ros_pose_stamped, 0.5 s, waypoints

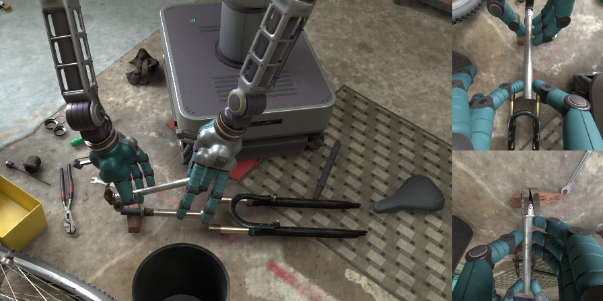R 480 -424 163, 5 31 -95, -99 13 -1, 17, tips 0 -24 231, 37 22 234, 0 21 234, -37 21 234. L 505 -260 222, -5 -37 -93, -99 13 0, 16, tips 0 24 231, 37 -125 232, 0 -20 234, -37 -125 232. Camera 1372 -421 1402, -62 18 -76, 20 98 7
right_pose: {position: {x: 0.4795, y: -0.4240, z: 0.1631}, orientation: {x: -0.653, y: 0.741, z: 0.103, w: 0.122}}
right_gripper: {position: 0.0173}
right_thumb: {thumb_x: 0.0000, thumb_y: -0.0243, thumb_z: 0.2315}
right_index: {index_x: 0.0368, index_y: 0.0222, index_z: 0.2344}
right_middle: {middle_x: 0.0000, middle_y: 0.0213, middle_z: 0.2343}
right_ring: {ring_x: -0.0368, ring_y: 0.0205, ring_z: 0.2338}
left_pose: {position: {x: 0.5048, y: -0.2600, z: 0.2219}, orientation: {x: 0.647, y: -0.739, z: 0.124, w: 0.143}}
left_gripper: {position: 0.0157}
left_thumb: {thumb_x: 0.0000, thumb_y: 0.0244, thumb_z: 0.2311}
left_index: {index_x: 0.0368, index_y: -0.1245, index_z: 0.2322}
left_middle: {middle_x: 0.0000, middle_y: -0.0197, middle_z: 0.2339}
left_ring: {ring_x: -0.0368, ring_y: -0.1247, ring_z: 0.2320}

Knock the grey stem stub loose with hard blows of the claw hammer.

right_pose: {position: {x: 0.4778, y: -0.4310, z: 0.2105}, orientation: {x: -0.662, y: 0.749, z: 0.022, w: 0.023}}
right_gripper: {position: 0.0027}
right_thumb: {thumb_x: 0.0000, thumb_y: -0.0106, thumb_z: 0.2264}
right_index: {index_x: 0.0369, index_y: 0.0151, index_z: 0.2319}
right_middle: {middle_x: 0.0000, middle_y: 0.0148, middle_z: 0.2322}
right_ring: {ring_x: -0.0369, ring_y: 0.0147, ring_z: 0.2319}
left_pose: {position: {x: 0.5040, y: -0.2598, z: 0.2220}, orientation: {x: 0.647, y: -0.739, z: 0.124, w: 0.143}}
left_gripper: {position: 0.0010}
left_thumb: {thumb_x: 0.0000, thumb_y: 0.0069, thumb_z: 0.2242}
left_index: {index_x: 0.0369, index_y: -0.1254, index_z: 0.2319}
left_middle: {middle_x: 0.0000, middle_y: 0.0077, middle_z: 0.2217}
left_ring: {ring_x: -0.0369, ring_y: -0.1242, ring_z: 0.2322}
